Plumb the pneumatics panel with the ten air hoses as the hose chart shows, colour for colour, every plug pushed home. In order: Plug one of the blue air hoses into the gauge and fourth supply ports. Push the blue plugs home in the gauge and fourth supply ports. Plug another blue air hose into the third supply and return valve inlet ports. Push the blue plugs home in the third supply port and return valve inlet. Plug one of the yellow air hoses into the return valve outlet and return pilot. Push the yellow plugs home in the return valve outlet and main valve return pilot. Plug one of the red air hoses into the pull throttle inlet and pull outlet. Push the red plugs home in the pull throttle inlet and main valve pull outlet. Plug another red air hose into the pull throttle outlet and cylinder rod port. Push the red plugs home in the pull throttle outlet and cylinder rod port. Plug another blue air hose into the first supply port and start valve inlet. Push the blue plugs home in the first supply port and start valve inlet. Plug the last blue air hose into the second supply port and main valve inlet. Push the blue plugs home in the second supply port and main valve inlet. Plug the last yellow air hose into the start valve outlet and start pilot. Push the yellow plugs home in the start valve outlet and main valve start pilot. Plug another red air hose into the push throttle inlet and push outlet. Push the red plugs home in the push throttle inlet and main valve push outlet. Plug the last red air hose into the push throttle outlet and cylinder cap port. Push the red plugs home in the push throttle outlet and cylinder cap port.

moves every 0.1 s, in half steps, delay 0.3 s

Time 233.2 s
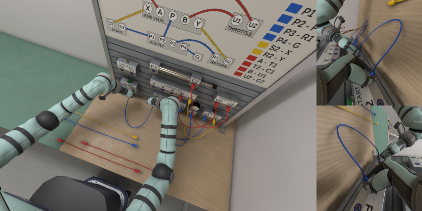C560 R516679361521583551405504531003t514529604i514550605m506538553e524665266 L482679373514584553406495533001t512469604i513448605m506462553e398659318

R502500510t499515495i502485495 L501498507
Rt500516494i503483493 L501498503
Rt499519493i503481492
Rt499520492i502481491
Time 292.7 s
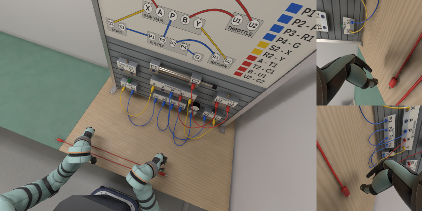C560 R530688279554582482533499594013t513521604i513557605m506536562e522700215 L430688313446582519468501405013t513478605i513442606m506463562e400701256

R490522467500498500500 L492522468500502500500
R489532460 L492532462
R491536461e510508448 L492538462501502498500
R494530478 L495532476
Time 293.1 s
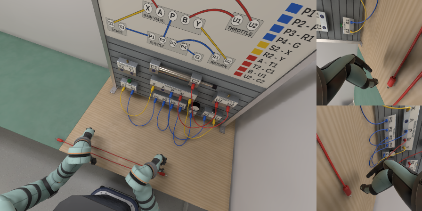C560 R529690277555582482532499595013t513521604i513557605m506536562e522701210 L430690311446582519467501406013t513478605i513442606m506463562e397702253

R497522492t500502500i500498500 L498522495t500497500i500504500
R498514499t500504500i500495500 L500514500t500495500i500506500
Rt500504500 L500506500t500495500i500507500
Rt501504500i500495500 Lt501495500i501507500e493498506
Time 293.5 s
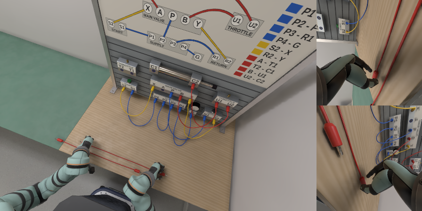C560 R527698271555582483532498595013t513521604i513557605m506536562e525702202 L429698305447582521466502406013t513478605i513443606m506463562e389703249

R500500500t501504500i501494500 Lt501494500i501509499
Rt501504500i501494500 Lt501494500i502511499
Rt501504500i501493500 Lt501494500i502511499
Rt501504500i501492499 Lt501497499
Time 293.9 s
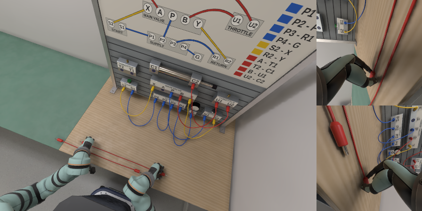C560 R527699271555582483532498595007t512525604i513553606m506536562e525702202 L429699305447582521466502406006t512473605i512446607m506463562e388703250

Rt501502499i501494498 Lt501492497i502513496m500500499
Rt501507498i502489496m500500498 Lt503487495i503517494m500500497
Rt502512496i503484494m500500497 Lt503484494i503517493
R500500500t501513496i503484494 L498498499499502502500t503484495m500500497
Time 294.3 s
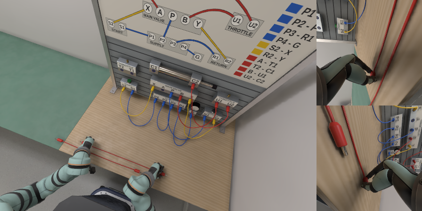C560 R527699271555582483532498595004t512528605i513551607m506536562e525702202 L429699305447582521466502406002t511471605i513449607m506463562e388703250

R501488509497490501500t501513496i503483494m500500497 L505488509499510502500m500500497
R500472524497480501500i503484494m500500497 L512472523501520503500
R502454546500470500500t501512496i502487495 L524450541503532503500t502489496i502511496m500500497
R504444563500458500500t501508498i501492497m500500497 L533438555504542506500t502492498i501507498e493466586
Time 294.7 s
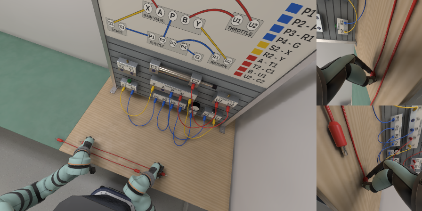C560 R527699271555582483531499595002t512528604i513549606m506536560e526702203 L429699306446582522464501407002t512471605i513451606m506463559e388703251

R506444572498454499500t501507498 L535436565504546506500t502490497i501509497m500500497e482454601
R507448575498452499500t502509497i501491497m500500497 L535438570504548506500t502488496i502511496e474444600
R503452578500452500500t502511497i501489497 L536440572504550506500t502486496i502512496m500499498
R503454580502452501500t502512496i502488496m500501498 L537440575504550506500t502485495i503514495
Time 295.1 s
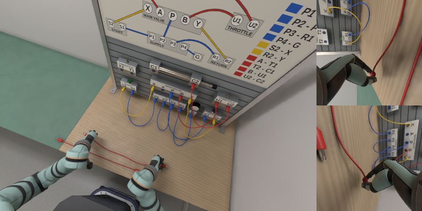C560 R528689284558582497505500600003t512528605i514549606m506536556e535695215 L435688317451579537441501419002t512472605i513451606m506463556e387696268

R502456581500452500500t501513496i502486495 L538442573502548505500t502484495i503515495
R499456582500452500500t501514495i502485494 L543442571500548504500t502484494i502516494
R497456584499454502500 L547440568500546504500
R492456584499454502500 L550440565500546504500t502485495
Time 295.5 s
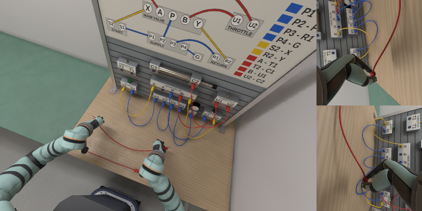C560 R529679302556581517469502595003t513528604i514549606m506537554e549682226 L444675334464575555416498446002t513471605i514450606m506462553e382681288

R488454584502454501500 L555438559498546504500
R483452584502456501500 L559436554497544503500
R480450583500458500500 L564434549495542502500
R478448582500458500500 L565434546494542499500
